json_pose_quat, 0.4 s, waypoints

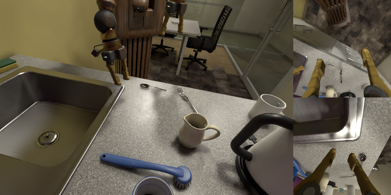R 494 -306 984, 28 13 -95, -41 91 0, 35. L 404 1 1119, 0 0 -100, 0 100 0, 100. Camera 952 -508 1309, -62 46 -64, 53 84 8
{"right": {"position": [0.494, -0.306, 0.984], "rotation": [0.153, -0.208, 0.966, 0.034], "gripper": 0.035}, "left": {"position": [0.404, 0.001, 1.119], "rotation": [0.002, 0.000, -1.000, -0.001], "gripper": 0.100}}

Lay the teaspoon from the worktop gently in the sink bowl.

{"right": {"position": [0.515, -0.169, 0.983], "rotation": [0.147, -0.403, 0.901, 0.067]}, "left": {"position": [0.404, 0.002, 1.119], "rotation": [0.001, 0.000, -1.000, -0.001]}}
